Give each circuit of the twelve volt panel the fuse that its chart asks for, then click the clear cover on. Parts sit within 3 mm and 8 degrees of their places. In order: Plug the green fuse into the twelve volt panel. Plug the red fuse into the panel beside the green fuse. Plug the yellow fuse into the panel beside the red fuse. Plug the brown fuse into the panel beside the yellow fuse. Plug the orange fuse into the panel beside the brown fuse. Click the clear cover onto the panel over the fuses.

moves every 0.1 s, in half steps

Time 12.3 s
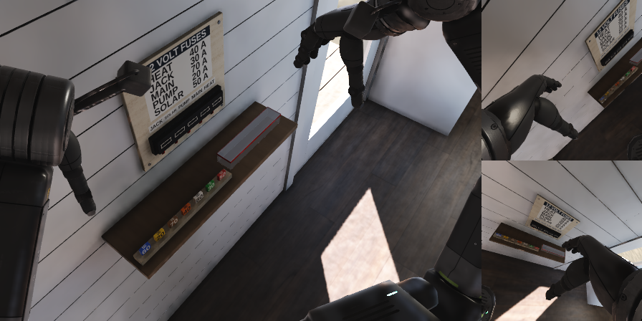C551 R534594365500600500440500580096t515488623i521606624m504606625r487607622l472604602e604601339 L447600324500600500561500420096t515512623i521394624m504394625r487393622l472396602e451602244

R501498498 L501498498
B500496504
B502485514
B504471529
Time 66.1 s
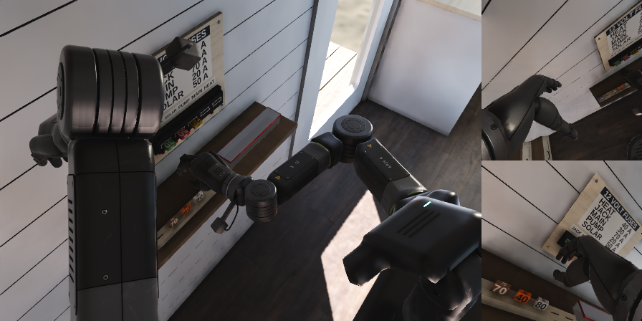C551 R469694392448576540441435548021t515529624i524565626m506565625r490540566l479539560e571680413 L457600325500600500579500439096t515512623i521394624m504394625r487393622l472396602e481601249

R472526456476500468500e442482481
R473530459476498468500e447492478
R473530462476498468500e448494476
R475532466476500468500e453496477
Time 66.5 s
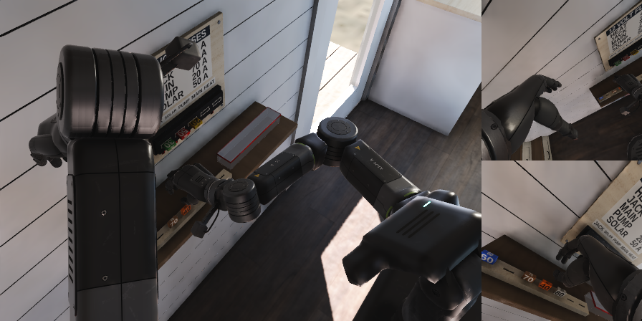C551 R464701384466591526429458557021t515529624i524565626m506565625r490540566l479539560e560678409 L457600325500600500579500439096t515512623i521394624m504394625r487393622l472396602e481601249

R479534468476500468500
R480536473476500468500
R482536477477498470500
R485536482480498473500
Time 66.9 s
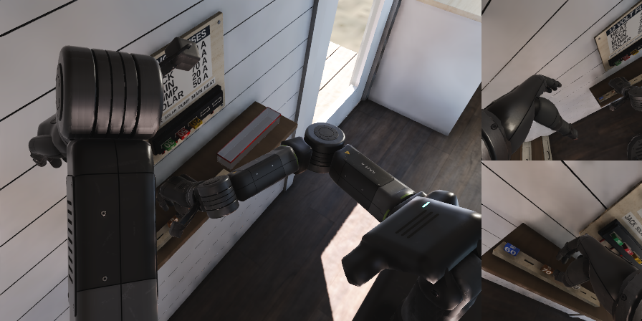C551 R461709378487599510423483561021t515529624i524565626m506565625r490540566l479539560e552678404 L457600325500600500579500439096t515512623i521394624m504394625r487393622l472396602e481601249

R489532488483500479500
R494534491489500488500
R498532496
R501522498
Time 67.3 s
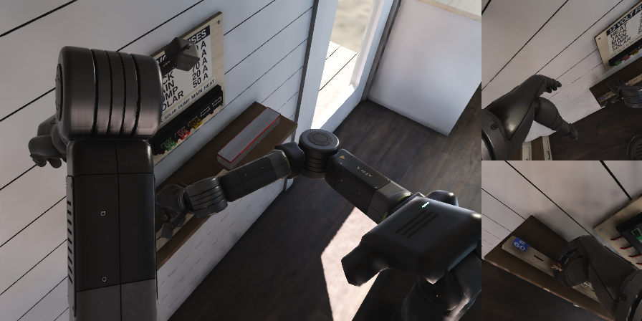C551 R459716376495600504422494562021t515529624i524565626m506565625r490540566l479539560e548680401 L457600325500600500579500439096t515512623i521394624m504394625r487393622l472396602e481601249

hold
hold
R501498498
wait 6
R503498502
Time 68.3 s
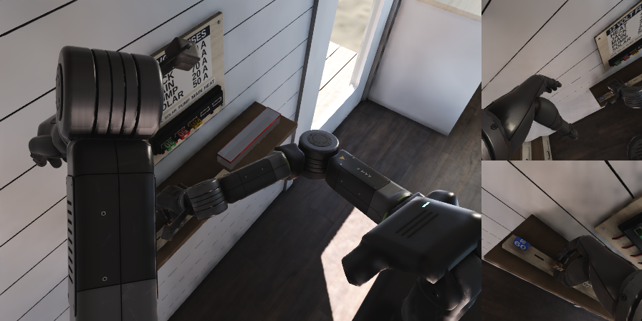C551 R459717376494600504422493562021t515529624i524565626m506565625r490540566l479539560e549681401 L457600325500600500579500439096t515512623i521394624m504394625r487393622l472396602e481601249

hold
hold
hold
R504500498501500498500
R504504498500500497500t500502500i500496500m500497500
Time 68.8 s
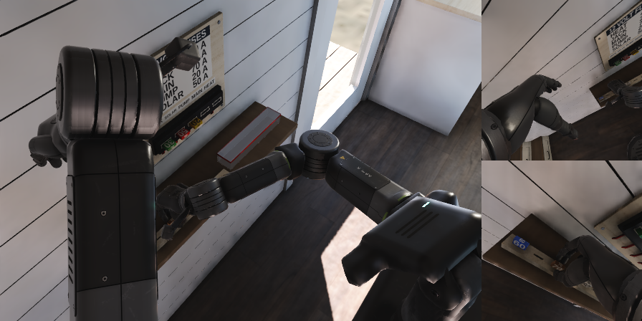C551 R460717376495600504422493562021t515529624i524565626m506565625r490540566l479539560e549681401 L457600325500600500579500439096t515512623i521394624m504394625r487393622l472396602e481601249

R504504498t500504500i500494500m500495500
Rt500504500i500494500m500495500
Rt500504500i500494500m500495500
Rt500504500i500494500m500495500
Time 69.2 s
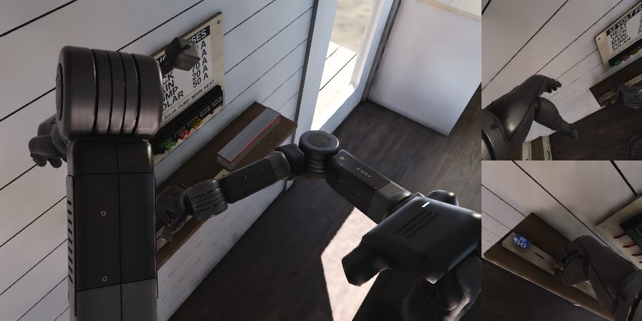C551 R460718376496600504421494562011t515533624i524559626m506559625r490540566l479539560e549681401 L457600325500600500579500439096t515512623i521394624m504394625r487393622l472396602e481601249

Rt500504500i500494499m500495500
Rt500504500i500498499m500495500
Rt500501500i499497499m500499499
Rt502518493i497489496m499492495r500500499l500500499
Rt504534483i496480492m498484490r500500497l500500497
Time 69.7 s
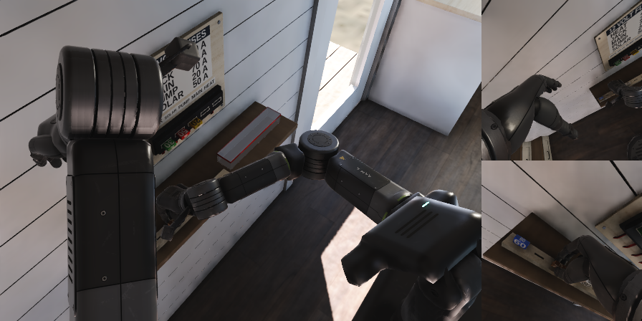C551 R460718376495600504422494562005t515536624i524556626m506556625r490540566l479539559e549681401 L457600325500600500579500439096t515512623i521394624m504394625r487393622l472396602e481601249

R504496498t506543473i494474487m498478486l501500497
R504480498502500501500r500500497
R505464496504500505500m503479487r500500497l501501498e500478503
R507452500512500514500i491474486l500500498
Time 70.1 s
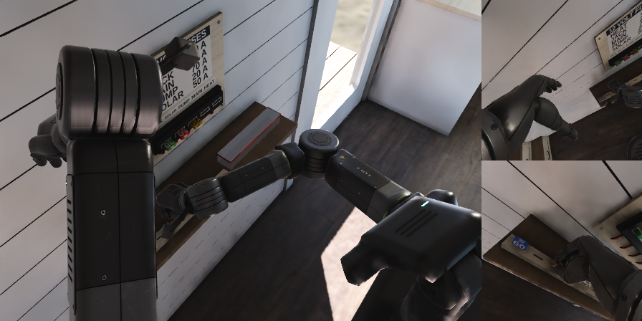C551 R460715376494600505422493562002t516539623i525556626m506556624r490540562l479539556e549680401 L457600325500600500579500439096t515512623i521394624m504394625r487393622l472396602e481601249

R514452505518500523500t505540475i492473486m499478487r500500497l500500498
R521456515523500530500r500500497l500500498
R527456524524500532500
R534456531526500533500r500501497l500501498
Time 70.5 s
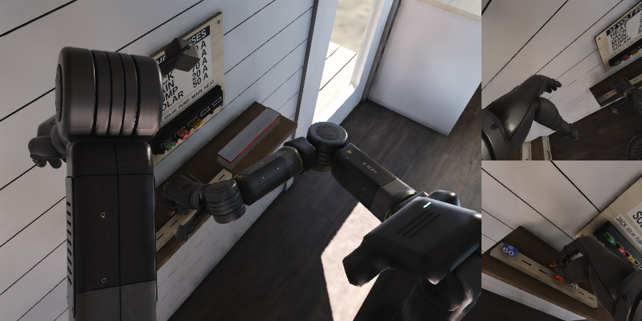C551 R462707379479596517424473560002t516539623i525556626m506556625r490540559l479540554e554678405 L457600325500600500579500439096t515512623i521394624m504394625r487393622l472396602e481601249

R540456538526500533500
R544458545528500534500e566498534
R547462552526500533500r499501499l500501499e575500533
R547464558526500533500e581504530
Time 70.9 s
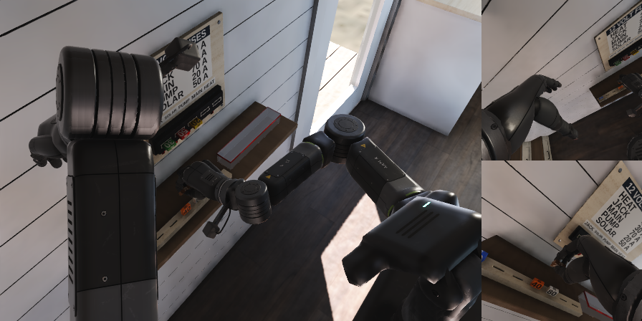C551 R469698387458585533433447552002t516539623i525556626m506556625r491541557l479540552e567678412 L457600325500600500579500439096t515512623i521394624m504394625r487393622l472396602e481601249

R548464560526500533500e586508526
R550468562526500533500i492472485r500502499l500501499e590512522
R550470564526500533500e593514517
R546472567526500533500e588512510
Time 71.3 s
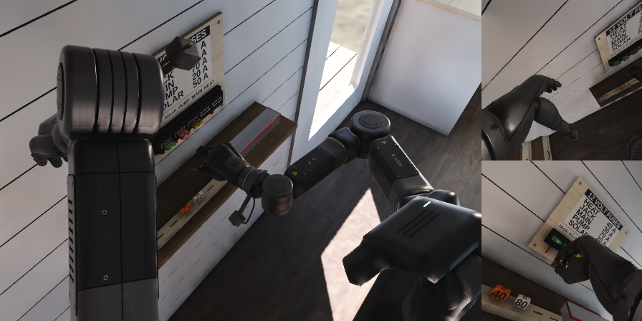C551 R478691400441566546448425541002t516539623i525556626m506556625r490543556l478542551e584679416 L457600325500600500579500439096t515512623i521394624m504394625r487393622l472396602e481601249

R543476567526500533500e584514505
R539478566528500534500e575514501
R536480564528500534500e564516496
R530482562528500534500e548516494
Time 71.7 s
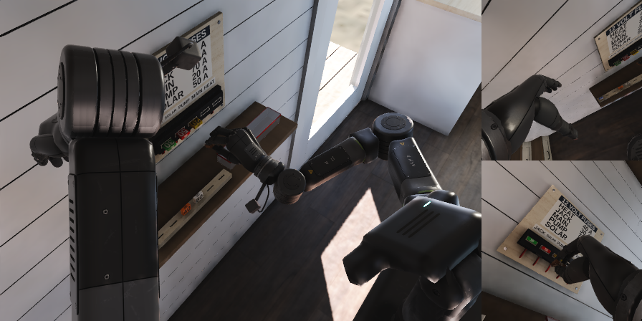C551 R486685415428539557469408524002t516538623i525556626m506556625r490543556l478542551e600682417 L457600325500600500579500439096t515512623i521394624m504394625r487393622l472396602e481601250

R523484558528500534500e531516495
R514490554528500534500
R506492548526500533500
R497494539524500532500
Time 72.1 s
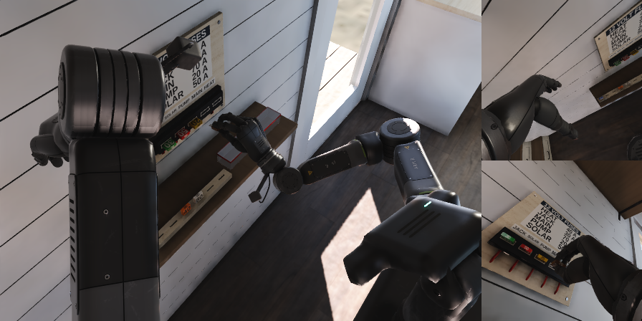C551 R489682427422512562491401507002t516539623i525556626m506556625r490543556l478542551e603686416 L457600325500600500579500439096t515512623i521394624m504394625r487393622l472396602e481601249

R492496529520500527500
R490498518517500521500
R491498509511500515500
R495496504
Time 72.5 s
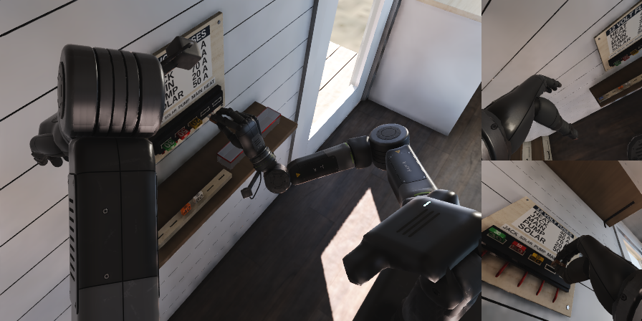C551 R487682432422492562506400495002t516538623i525556626m506556625r490543556l478542551e598690415 L457600326500600500579500439096t515512623i521394624m504394625r487393622l472396602e481601249

R498496499503500502500
hold
hold
R501498498
Rt504540476i492471484m499479488
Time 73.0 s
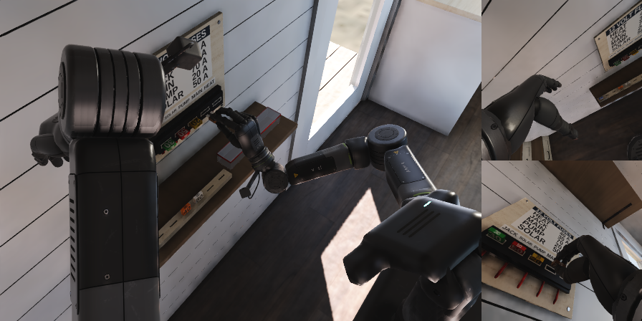C551 R487682432422491561507400494002t516538623i525556626m506556625r490543556l478542551e598690415 L457600325500600500579500439096t515512623i521394624m504394625r487393622l472396602e481601249

hold
hold
hold
hold
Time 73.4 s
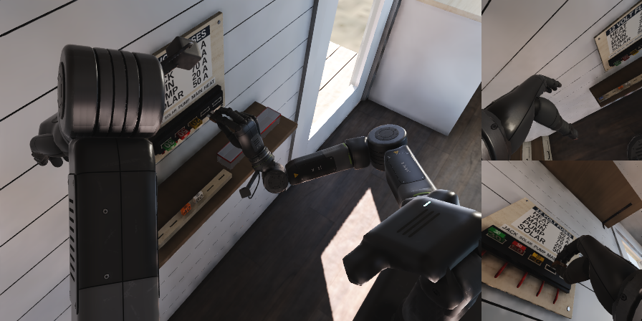C551 R487682432422491561507400494002t513539623i524554626m506557626r490543556l478542551e598690415 L457600326500600500579500439096t515512623i521394624m504394625r487393622l472396602e481601249

Ri493473485m498477486
R501496496
hold
Rt510540476
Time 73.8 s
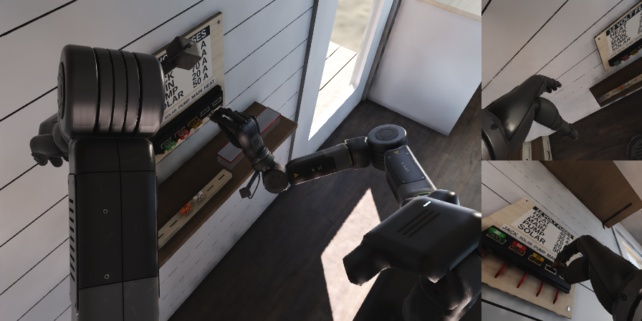C551 R487682432422491561507400494001t511539623i524553625m507557626r490543556l478542551e598690415 L457600326500600500579500439096t515512623i521394624m504394625r487393622l472396602e481601249

R500498497
R500498497
R500498497499500502500t512539476m496475485
R500498497491500509500
